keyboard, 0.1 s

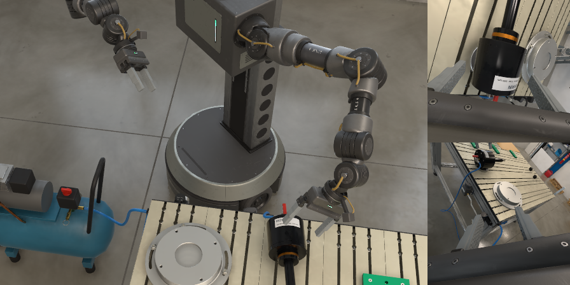R -187 1226 1231, 48 42 -77, -44 -64 -63, 56. L 272 1374 839, -53 81 -27, -83 -55 -2, 110. Camera 2277, 1 77 64, 100 -2 0

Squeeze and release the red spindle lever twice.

L> d6 r11 w3
